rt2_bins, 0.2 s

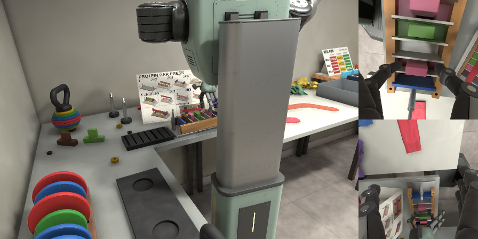R 476 -335 261, 1 0 -100, -99 -16 -1, 126, tips 0 -75 145, 23 74 147, 0 74 147, -23 74 147. L 436 -70 103, -7 11 -99, 98 20 -5, 55, tips 0 37 145, 23 -102 130, 0 -35 147, -23 -102 129. Base. Camera -686 367 548, 89 -23 -39, -26 -96 -4

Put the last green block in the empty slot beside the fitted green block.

0 128 128 128 128 128 128 0 128 128 128 128 128 128 128 128 128 128 128 128 128 159 141 127 128 144 143 128 128 128 128 128 128 128 128 128 128 128 128 128 128 128
